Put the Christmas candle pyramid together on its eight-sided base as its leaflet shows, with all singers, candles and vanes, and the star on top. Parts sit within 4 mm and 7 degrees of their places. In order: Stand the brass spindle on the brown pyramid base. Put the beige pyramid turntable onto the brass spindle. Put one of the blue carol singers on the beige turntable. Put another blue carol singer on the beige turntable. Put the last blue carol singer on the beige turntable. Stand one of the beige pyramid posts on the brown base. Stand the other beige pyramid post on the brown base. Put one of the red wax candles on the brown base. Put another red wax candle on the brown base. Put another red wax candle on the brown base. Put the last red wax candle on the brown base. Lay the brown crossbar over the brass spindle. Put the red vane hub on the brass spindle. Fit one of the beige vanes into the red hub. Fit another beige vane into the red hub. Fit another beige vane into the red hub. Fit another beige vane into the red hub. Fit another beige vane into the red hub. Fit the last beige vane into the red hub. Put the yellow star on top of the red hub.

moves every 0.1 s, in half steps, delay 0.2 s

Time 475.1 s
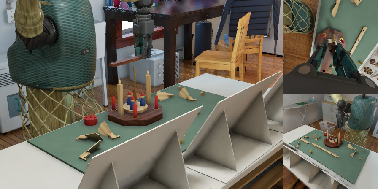C520 R503608680498600502572503430026e394506651

R504514498499502498500
hold
R500498500
R501498502
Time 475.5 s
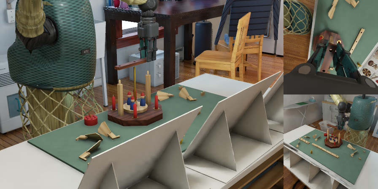C520 R507611680499600502571502430026e400507652

hold
hold
hold
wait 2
R500502500
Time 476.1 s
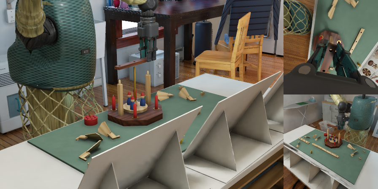C520 R507611680499600502571502430026e400507652

R498504501500498500500e498506494
R499506503e500506494
R498508501e501504497
R500508500e502502499
R501506502e502502499
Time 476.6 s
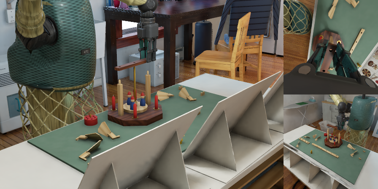C520 R507612680500600502572502430026e400508651

R501506502e502500499
R500508500e502502499
R500510500e504502498
R500512500e504504498
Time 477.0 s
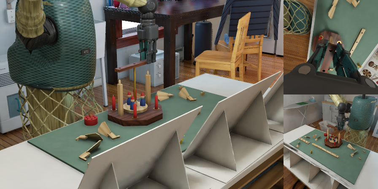C520 R507614680499600502572502430026e400508651

R500512500e503504497
R499510498
R499508498497500499500
R499510498
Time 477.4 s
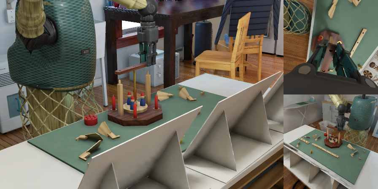C520 R507616680499600502572502430026e401509651

R499510498
R499510498
R499510498
R499510498
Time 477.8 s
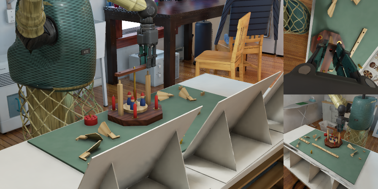C520 R507619679500600501572501430026e402509651

R499512498
R500512500
R500510500
R500510500
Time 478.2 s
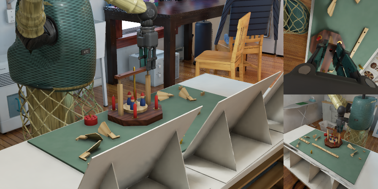C520 R507621679500600501572501430026e402510650

R501510502
R501512502
R500510500
R498510501
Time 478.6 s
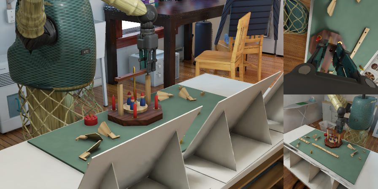C520 R507624679500600501572501430026e403510650

R498510501
R501512502
R503510501e503510492
R500508500e501510491
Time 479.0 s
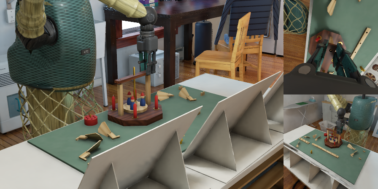C520 R506626679500600501572501430026e404511650

R500504500e500504496
hold
R501502502
R500502500
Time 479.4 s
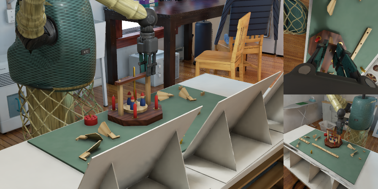C520 R506627679500600501572501430026e405513649

hold
hold
hold
R500502500500500500510
hold
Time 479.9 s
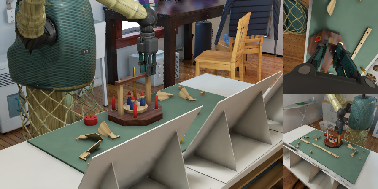C520 R507627679500600501572501430026e405513649

hold
hold
hold
hold
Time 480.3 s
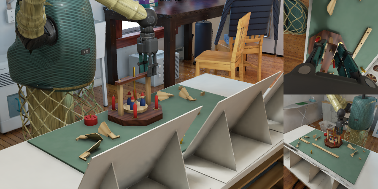C520 R506628679500600501572501430036e405513648

R501482502
R493464505
R466458518
R435466531500498500500
R412488534e432480498
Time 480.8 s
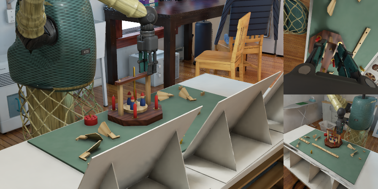C520 R506624679500600501572501430036e403511649

R400510530501498502500e427490491
R395526519e427498487
R395536509501498502537
R397544493501496502500
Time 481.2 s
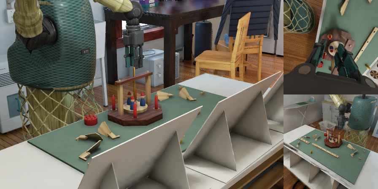C520 R489621686500600501573500431036e389506649

R403550480
R413552462501498502500e426534468
R420556449501498502500e426544461
R435556436501498502500e431548464
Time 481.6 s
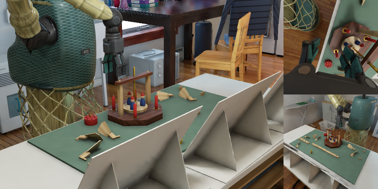C520 R467630685500600501574501433073e373508645

R443556426e434548467
R455556417498498501500e441550468
R465552411498496501500e450548473
R475548413e462546477
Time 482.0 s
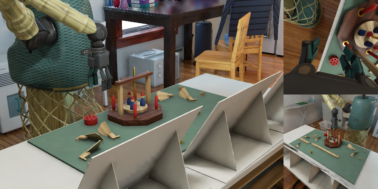C520 R452642672500600502575502434073e357519637

R484542420e473538481
R491534430e485528485
R496526443e493522488
R499520461
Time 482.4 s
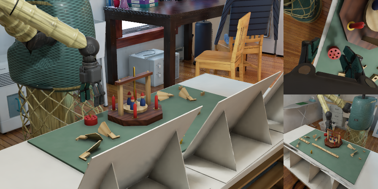C520 R446653654499600502576502435073e347529631

R501516476
hold
R501500497
hold
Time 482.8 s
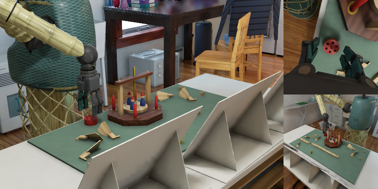C520 R445658644499600502576502435073e346533629

hold
hold
R502506499
R502516499500498500500
R500526500
